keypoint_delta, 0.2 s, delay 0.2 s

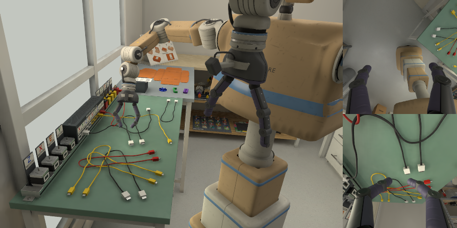R -169 505 968, 0 90 -44, 100 0 -2, 33, tips 0 -25 145, 0 24 146. L 137 220 449, 0 100 0, -58 0 81, 126, tips 0 75 146, 0 -74 147. Base. Camera 583, 2 42 91, 100 -5 0

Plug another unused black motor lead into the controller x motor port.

R504519477533500490521501516t500500500i500499500 L500500500499500500499501500 B500500500
